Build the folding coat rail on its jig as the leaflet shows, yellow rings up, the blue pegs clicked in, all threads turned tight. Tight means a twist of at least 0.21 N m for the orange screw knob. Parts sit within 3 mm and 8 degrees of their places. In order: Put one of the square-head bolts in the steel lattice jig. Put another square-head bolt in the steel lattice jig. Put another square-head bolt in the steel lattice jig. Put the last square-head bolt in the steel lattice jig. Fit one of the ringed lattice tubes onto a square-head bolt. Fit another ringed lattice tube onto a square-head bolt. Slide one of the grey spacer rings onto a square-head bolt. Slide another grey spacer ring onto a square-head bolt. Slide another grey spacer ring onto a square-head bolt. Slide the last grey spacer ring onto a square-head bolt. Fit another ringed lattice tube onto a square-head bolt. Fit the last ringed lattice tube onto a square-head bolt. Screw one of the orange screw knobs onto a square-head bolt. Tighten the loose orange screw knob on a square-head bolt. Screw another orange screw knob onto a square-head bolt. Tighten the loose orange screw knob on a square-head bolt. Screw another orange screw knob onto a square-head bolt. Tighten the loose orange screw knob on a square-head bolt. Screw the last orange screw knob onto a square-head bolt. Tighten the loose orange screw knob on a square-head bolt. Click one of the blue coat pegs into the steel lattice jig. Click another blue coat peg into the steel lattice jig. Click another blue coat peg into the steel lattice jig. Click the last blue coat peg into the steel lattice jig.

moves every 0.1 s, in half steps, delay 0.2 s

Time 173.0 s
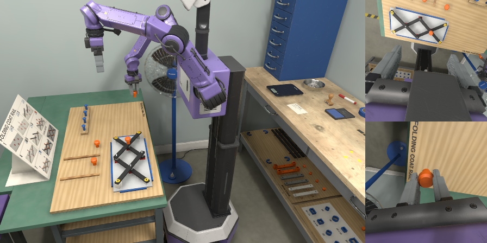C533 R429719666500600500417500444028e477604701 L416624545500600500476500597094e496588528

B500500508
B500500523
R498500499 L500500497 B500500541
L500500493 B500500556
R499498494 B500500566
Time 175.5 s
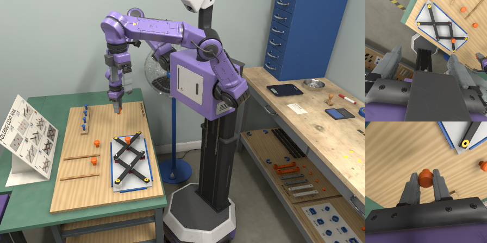C533 R416716606500600500482500402028e439601661 L446623501500600500439500579094e527588517

R579500361498412499500
R580500360497410500500
R580500360497410498500e486512373
R580500360497412498500
R578506363498414499500
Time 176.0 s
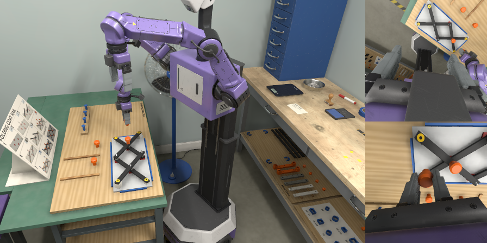C533 R433716576500600501547501412028e430603637 L446624501500600500439500579094e527588517

R576514369498418499500
R564530388498424499500
R549544414497430498500e512544409
R529548446496438499500e509538436
R512544471497448500500
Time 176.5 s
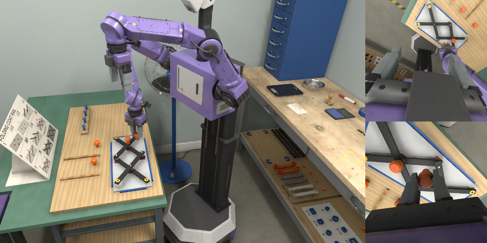C533 R450718547500600501591501459028e431609608 L446624501500600500439500579094e527588517

R503526490497468500500
R500512497
hold
hold
R500500500502500501500
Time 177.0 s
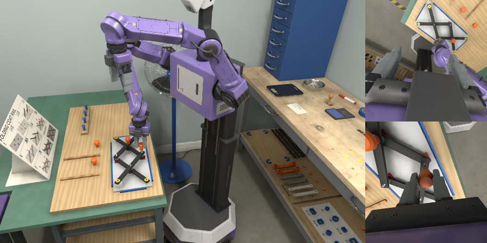C533 R454726540500600500600499492028e432615599 L446624501500600500439500579094e527588517

hold
hold
R500508510
R501518516
R501520516
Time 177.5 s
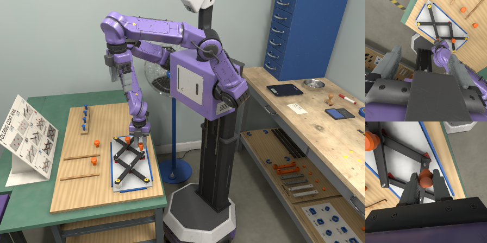C533 R454726540500600500600500492028e432615599 L446624501500600500439500579094e527588516

R500518507
R500514503
R500514500
R500512500
R500510500500508500500
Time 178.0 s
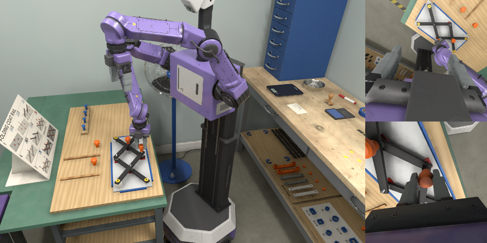C533 R454730542500600500600500492028e431617598 L446624501500600500439500579094e527588516

R500506500500550500500
R500504500500596500500e506494495
R500502500498630499500
R500502500498640499500
R500502500500644500500e512488491
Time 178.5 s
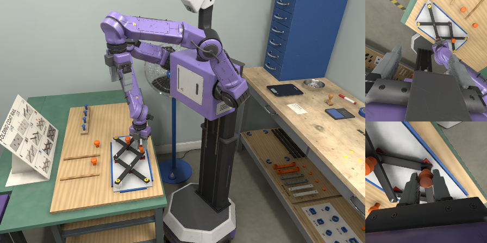C533 R454732542500600500594500467028e432618597 L446623501500600500439500579094e527588516

R500502500500644500500
R501502498500644500500
R501502498500644500500e517486491
R501502498498642499500
R501502498498642499500
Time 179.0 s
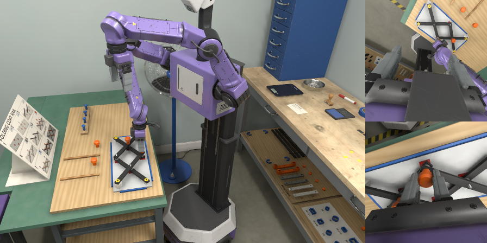C533 R454732542500600500501500400028e434615596 L446623501500600500439500579094e527588516

R501502498497642500500e524482485
R501502498500644500500
R501502498500644500500e534478478
R501502498500644500500
R501502498500642500500
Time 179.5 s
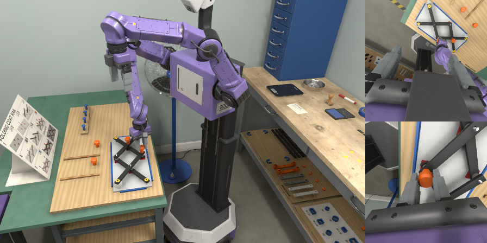C533 R454732543500600500411500455028e439611593 L446623501500600500439500579094e527588517

R501502498500642500500e540480478
R501502498500642500500
R501502498500644500500
R501502498500644500500e533490483
R501502498500644500500e520494490
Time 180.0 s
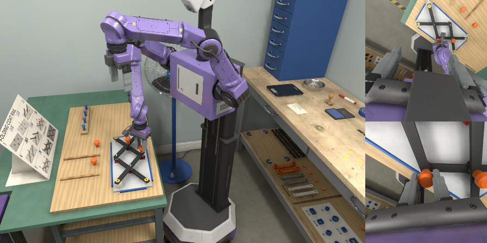C533 R454732542500600500420500560028e447607589 L446623501500600500439500579094e527588516

R501502498500642500500e505500496
R500502497498642499500e498502499
R500502497498642499500e497502500
R500502497498644499500e498502499
R500502497500644500500
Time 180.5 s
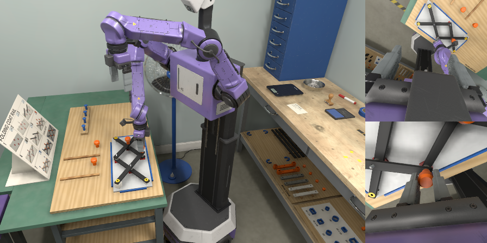C533 R454732542500600500518500598028e451606586 L446623501500600500439500579094e527588516

R500502497500636500500e513496493
R500502497499594502500
R500502497497546500500
hold
hold
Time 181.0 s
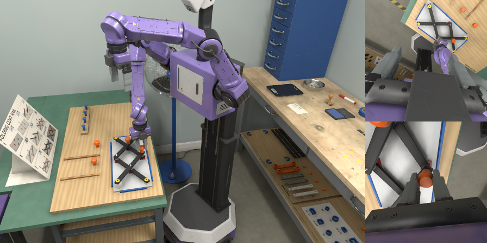C533 R454732542500600501591500542028e453605585 L447623501500600500439500579094e527588516

hold
R500500500500450500511
R500500500500400500500
R500500500500364500500
R499498502499358502500
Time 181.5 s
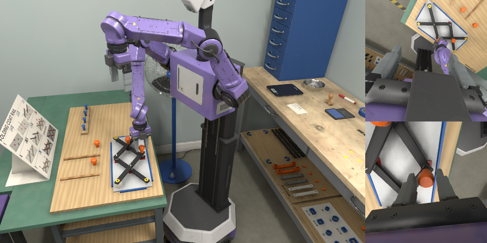C533 R454732542500600500585500553039e453605586 L447623501500600500439500579094e527588516

R499500502499358502500
R500500500500356500500e464518520
R500500500500356500500
R501500498500358500500
R500500500500358500500
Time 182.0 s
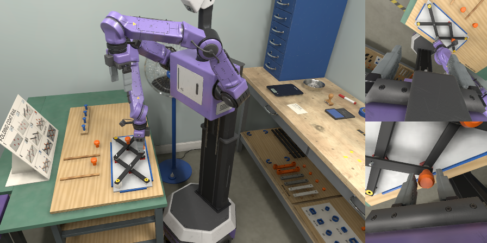C533 R454732542500600500490500600039e443609591 L446623501500600500439500579094e527588516

R500500500500358500500e475516513
R500500500500358500500
R500500500500358500500
R500500500500358500500e484514511
R500500500500356500500
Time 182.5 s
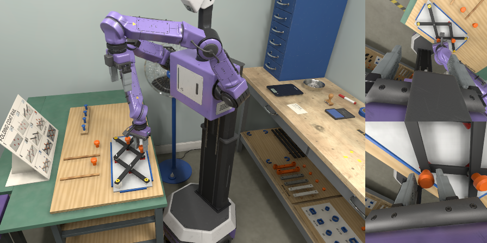C533 R454732542500600500406500535039e436613594 L446624501500600500439500579094e527588516

R500500500500356500500
R502500501500356500500
R500500500500358500500e490508507
R502500501500358500500
R500498500500358500500
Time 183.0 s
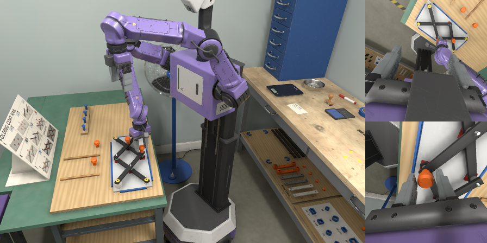C533 R454732542500600500427500431039e432617597 L446623501500600500439500579094e527588516

R500500500500358500500
R500500500500358500500e495506504
R500500500500356500500
R500500500500356500500
R500500500500356500500
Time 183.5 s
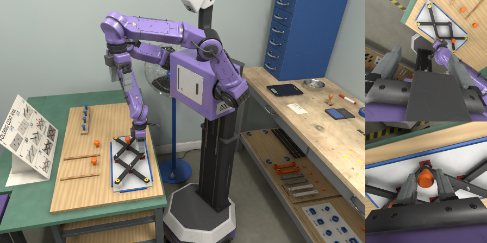C533 R454732542500600500529500404039e430619598 L446624501500600500439500579094e527588516

R500500500500358500500e499502502
R500500500500366500500
R500500500500406500500
R500500500500462500461
R500500500500538500500
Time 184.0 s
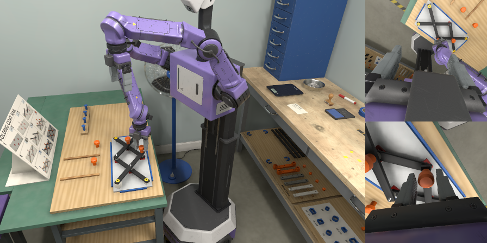C533 R454732542500600500598500481039e429620599 L446624501500600500439500579094e527588516

R500502500500596500500
R502502501500630500500e506494495
R502502501500640500500
R503502500500644500500
R501502498500644500500
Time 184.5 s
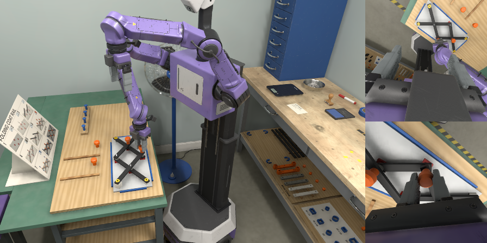C533 R454732542500600500579500438028e429620599 L446623501500600500439500579094e527588516

R501502498498644499500e506492495
R501502498498642499500
R501502498498642499500
R501502498498642499500
R501502498498644499500e510492493
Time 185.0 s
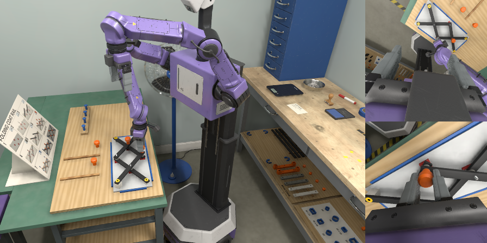C533 R454732543500600500479500402028e431618597 L446623501500600500439500579094e527588516

R500502497498644499500
R500502497499644502500
R500502497499642502500
R500502497499642502500e517486488
R500502497498644499500
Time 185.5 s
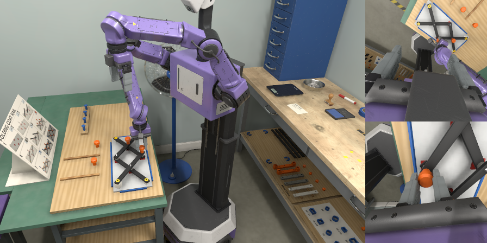C533 R454732543500600500403500475028e433616596 L447623501500600500439500579094e527588516

R500502497500644500500e522484484
R500502497500644500500
R498502499499642502500
R498502499499642502500e529482482
R498502499500644500500
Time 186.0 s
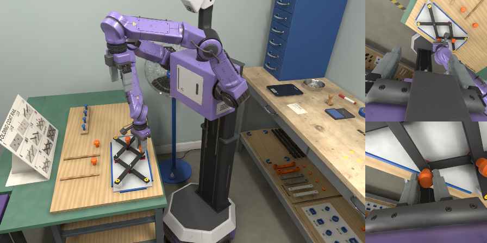C533 R454732542500600500435500576028e437613594 L446623501500600500439500579094e527588516

R498502499500644500500
R498502499500644500500e538480476
R498502499500642500500
R498502499500642500500
R500502500500634500500
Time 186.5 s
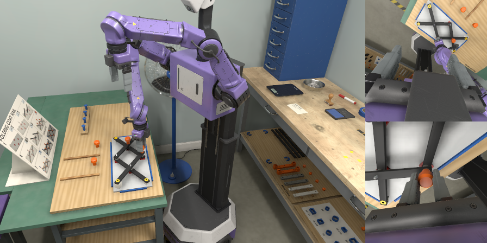C533 R454732542500600500540500592028e443609590 L446623501500600500439500579094e527588516

R500502500500594500500
R500502500500548500500
hold
hold
hold
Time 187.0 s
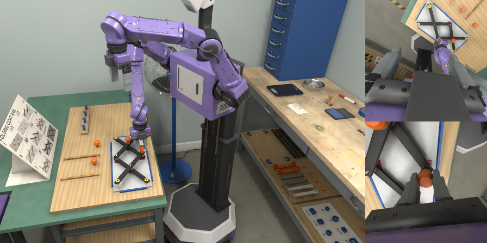C533 R454732542500600500592500540028e450606587 L447623501500600500439500579094e527588516

R500502500500448500511
R500500500500398500500e475510513
R500500500500362500500
R500498500500358500500
R500498500500358500500
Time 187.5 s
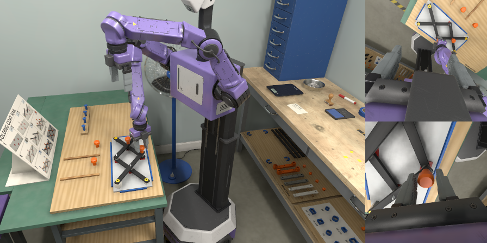C533 R454732542500600500579500562039e448607588 L447623501500600500439500579094e527588516

R500498500499358502500e465518519
R500500500499358502500
R500500500500358500500
R500500500500358500500e476518515
R498500499500356500500
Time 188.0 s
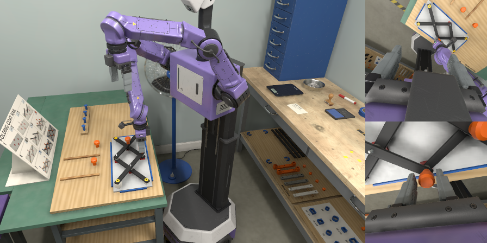C533 R454732542500600500469500595039e440611592 L446624501500600500439500579094e527588516

R500500500500356500500
R502500501500358500500e483516509
R500500500500358500500
R500500500500358500500
R500500500500356500500e490510507
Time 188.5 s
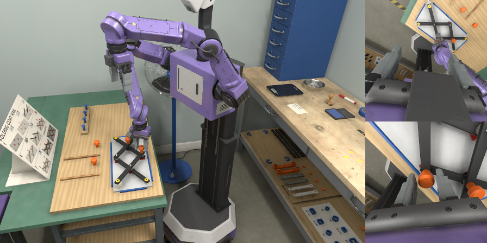C533 R454732542500600500403500525039e434615595 L446623501500600500439500579094e527588516

R500500500500358500500
R500500500500356500500
R500500500500358500500
R500500500500356500500e494506505
R502500501500358500500
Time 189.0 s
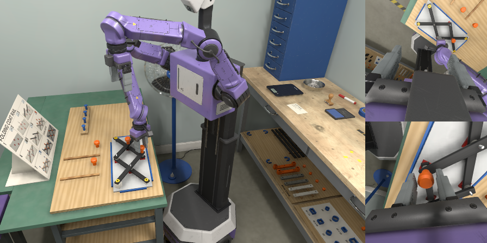C533 R454732542500600500444500417039e432617597 L446623501500600500439500579094e527588516

R500500500500356500500
R500500500500358500500
R500500500500358500500e496504502
R500500500500358500500
R500500500500356500500
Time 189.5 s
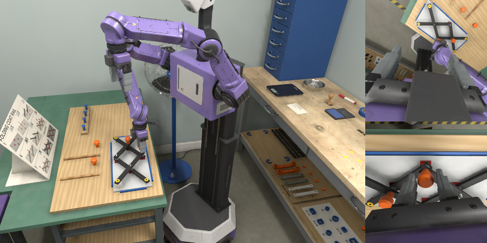C533 R454732542500600500550500413039e430619599 L446623501500600500439500579094e527588516

R500500500500364500500
R500500500500406500500
R500500500500462500461
R500500500500538500500e506494495
R500500500500596500500
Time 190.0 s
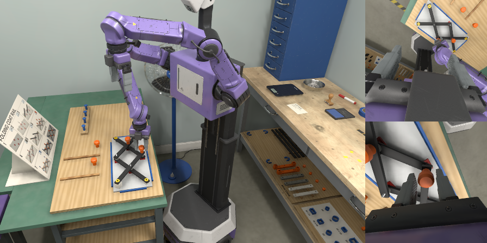C533 R454732542500600500600500490039e429621599 L446624501500600500439500579094e527588516

R502502501500632500500
R502502501500642500500
R501502498500642500500e506494495
R501502498500642500500
R501502498500642500500
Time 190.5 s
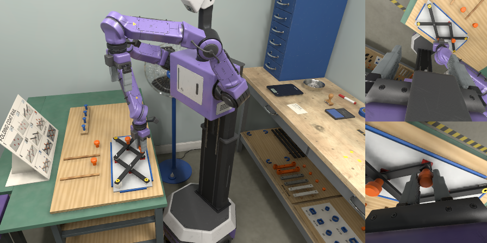C533 R454732542500600500571500430028e429620599 L446623501500600500439500579094e527588516

R501502498498644499500e505494496
R501502498498644499500
R501502498498644499500
R501502498497642500500
R501502498497642500500e510490493
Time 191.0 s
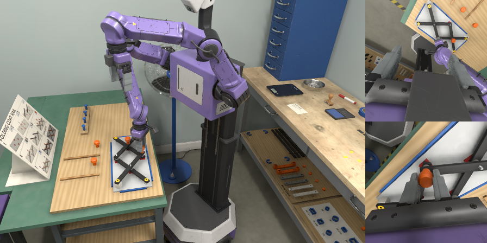C533 R454732543500600500468500405028e431618597 L446623501500600500439500579094e527588516

R500502497497644500500
R500502497500644500500
R500502497500644500500e514488488
R500502497500642500500
R500502497499644502500
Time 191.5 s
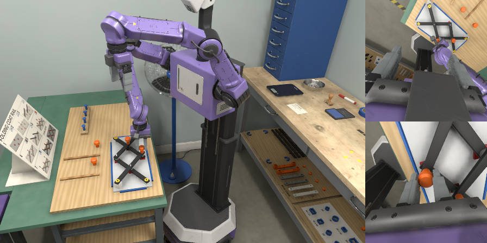C533 R454732543500600500400500498028e433616596 L447623501500600500439500579094e527588516

R500502497499644502500e521484486
R498502499499644502500
R498502499500642500500e527482485
R498502499500642500500
R498502499500642500500
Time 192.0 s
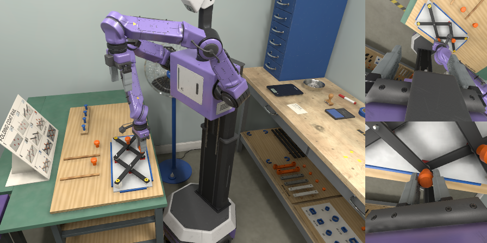C533 R454732542500600500454500589028e437613594 L447623501500600500439500579094e527588516

R498502499499644502500e534480478
R498502499500644500500
R498502499500644500500e540480478
R498502499500634500500
R500502500500594500500
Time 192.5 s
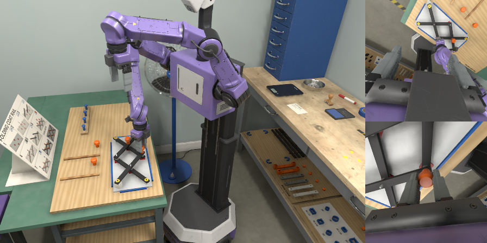C533 R454732542500600500559500581028e443609590 L447623501500600500439500579094e527588516

hold
R500502500
hold
hold
R500500500500450500511
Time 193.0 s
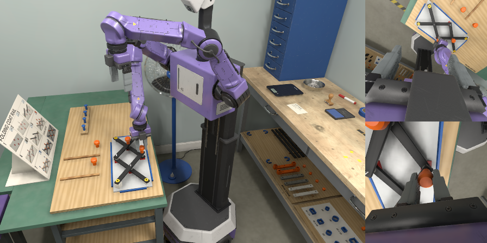C533 R454732542500600500592500540028e448607588 L446623501500600500439500579094e527588516

R500500500500400500500
R500500500500364500500e465516519
R500500500500358500500
R500500500499358502500
R500500500500358500500
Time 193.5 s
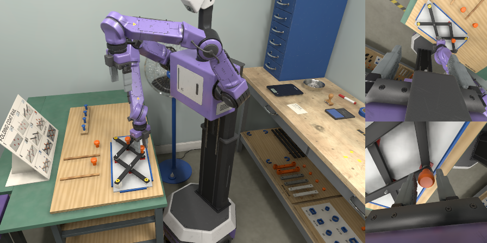C533 R454732542500600500554500584039e444609590 L446624501500600500439500579094e527588516

R500500500500356500500e472516516
R500500500500356500500
R500500500500356500500
R500500500500358500500
R500498500500358500500e484512511
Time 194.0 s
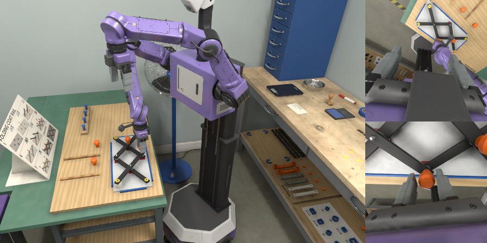C533 R454732542500600500448500586039e437613593 L446624501500600500439500579094e527588516

R500500500500358500500
R502500501500358500500
R500500500500358500500e488510509
R500500500500358500500
R500500500500356500500
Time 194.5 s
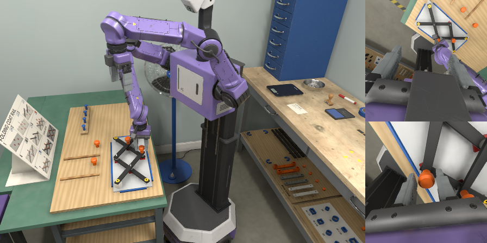C533 R454732542500600500400500492039e433616596 L446623501500600500439500579094e527588516

R500500500500356500500e491508505
R500500500500356500500
R500500500500358500500
R500500500500358500500
R500500500500358500500e496504505
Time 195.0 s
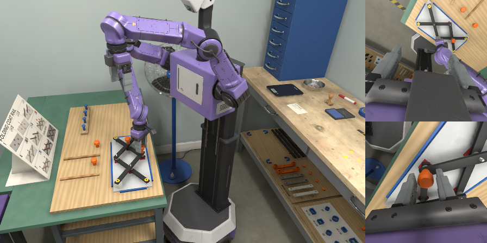C533 R454732542500600500464500407039e431618597 L446624501500600500439500579094e527588516

R500500500500356500500
R502500501500356500500
R500498500500356500500
R500500500500358500500e497502500
R500500500500366500500
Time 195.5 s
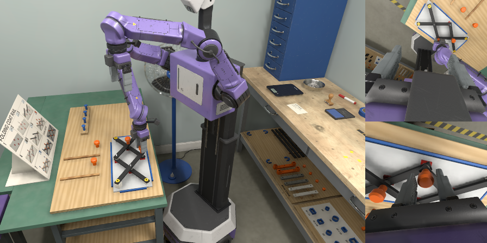C533 R454732542500600500559500419039e429620599 L446623501500600500439500579094e527588516

R502500501502406501500
R500500500502462501461
R500500500500536500500
R500502500500596500500
R500502500500632500500e505496496
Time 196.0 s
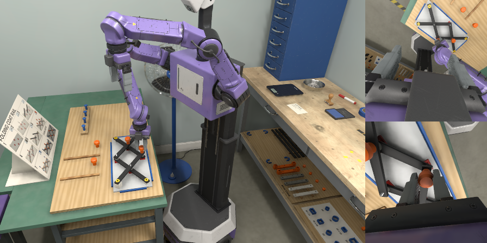C533 R454732542500600500599500489028e429620599 L446624501500600500439500579094e527588516

R500502500500642500500
R500502500500642500500
R500504500500642500500
R500504500500644500500e508492493
R500504500500644500500
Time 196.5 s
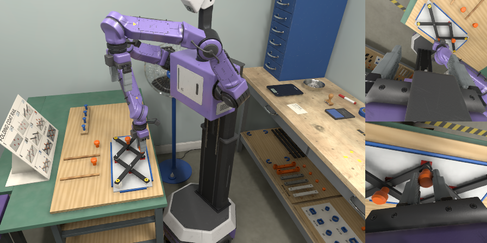C533 R454732542500600500545500411028e430620599 L447623501500600500439500579094e527588516

R501504498500644500500
R501504498500642500500
R501504498498642499500e506494495
R501504498498644499500
R501504498498644499500
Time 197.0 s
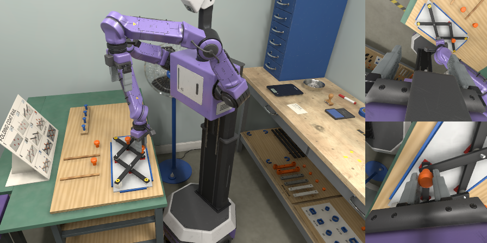C533 R454732542500600501439500421028e431618597 L446623501500600500439500579094e527588516

R501504498500644500500e512490491
R500504497500642500500
R498504499500642500500
R500504500498644499500e515486491
R500504500498644499500
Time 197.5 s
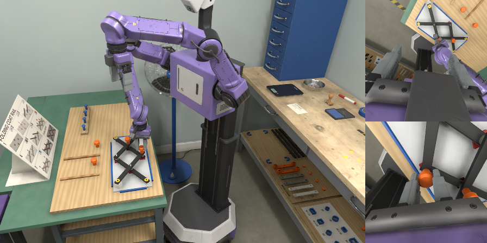C533 R454732542500600500402500519028e433616596 L447623501500600500439500579094e527588516

R501504498500644500500
R501504498500642500500
R501504498500642500500e525482484
R501504498500642500500
R500504497500644500500
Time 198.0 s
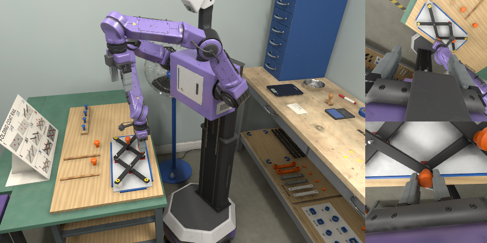C533 R454732542500600500474500597028e437613594 L447623501500600500439500579094e527588516

R500504497498644499500
R498504499498644499500e536482480
R498504499498634499500
R498504499500594500500
hold
